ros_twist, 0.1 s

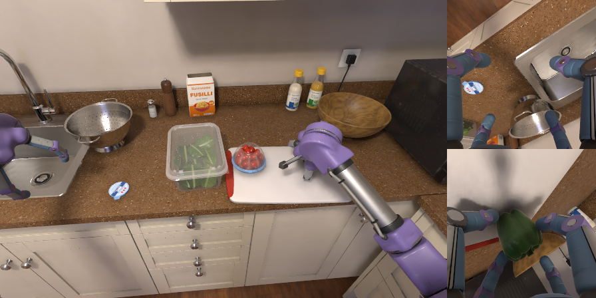R 595 -527 77, 54 -50 -68, 49 -47 73, 109, tips 0 -64 179, 46 1 180, 0 64 179, -48 0 181. L 701 325 179, 36 0 -93, 0 100 0, 145, tips 0 75 179, 80 1 179, 0 -90 179, -80 0 179. Camera 100 -27 625, 72 -24 -65, -32 -95 0

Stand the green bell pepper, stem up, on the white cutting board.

right_twist: {linear: {x: -0.001, y: 0.001, z: 0.005}, angular: {x: 0.00, y: 0.00, z: 0.00}}
right_gripper: {position: 0.113}
right_thumb: {thumb_x: 0.000, thumb_y: -0.026, thumb_z: -0.001}
right_index: {index_x: 0.023, index_y: 0.000, index_z: 0.000}
right_middle: {middle_x: 0.000, middle_y: 0.028, middle_z: 0.000}
right_ring: {ring_x: -0.020, ring_y: 0.001, ring_z: 0.000}
left_twist: {linear: {x: 0.000, y: 0.000, z: 0.000}, angular: {x: 0.00, y: 0.00, z: 0.00}}
left_gripper: {position: 0.145}
left_thumb: {thumb_x: 0.000, thumb_y: 0.000, thumb_z: 0.000}
left_index: {index_x: 0.000, index_y: 0.000, index_z: 0.000}
left_middle: {middle_x: 0.000, middle_y: 0.000, middle_z: 0.000}
left_ring: {ring_x: 0.000, ring_y: 0.000, ring_z: 0.000}
